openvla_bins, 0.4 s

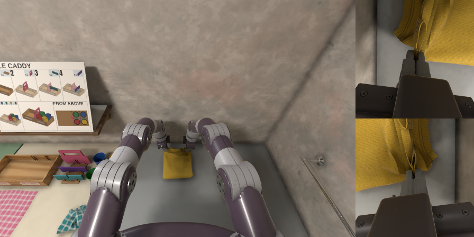R 62 191 975, -13 67 73, 1 -73 68, 3. L -76 187 975, 14 66 74, 1 74 -67, 6. Base. Camera 1668, 0 -72 -70

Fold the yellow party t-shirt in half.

128 137 142 129 128 130 3 128 136 142 128 128 128 19 128 128 128
